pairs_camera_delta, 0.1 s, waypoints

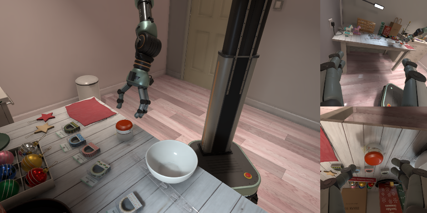R -112 9 688, -30 94 13, 81 32 -49, 79, tips 0 -49 146, 12 47 147, -12 47 147. L 877 -50 557, -87 41 -28, -50 -63 59, 126, tips 0 75 145, 12 -74 147, -12 -74 147. Camera 466, 4 -86 -50

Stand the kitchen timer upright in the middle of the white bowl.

R: position x=-11 y=+33 z=+4 rotation rx=-0.3 ry=-0.1 rz=-0.4 grip=-7 thumb thumb_x=+0 thumb_y=+5 thumb_z=+0 index index_x=+0 index_y=-5 index_z=+0 middle middle_x=+0 middle_y=-5 middle_z=+0 | L: position x=+0 y=+0 z=+0
